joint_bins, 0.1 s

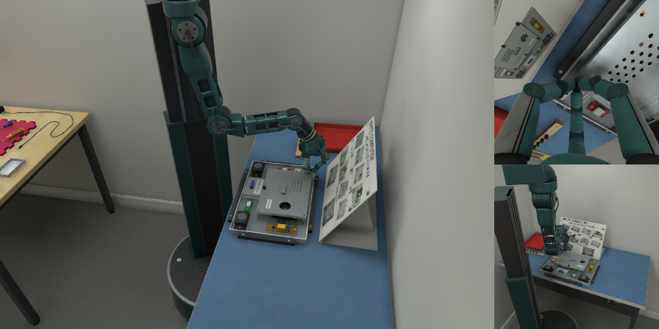R joints -75 4 91 -5 -55 -172, 188 379 78, 0 1 -100, -37 -93 -1, 8, tips 0 -11 151, 10 6 151, -11 7 151. Torso joints 825. Base. Camera 1258 -176 1043, -76 21 -62, 30 95 -5

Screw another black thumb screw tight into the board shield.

128 128 128 128 128 128 0 128 128 128 128 128 128 128 128 128 128 128 128 128
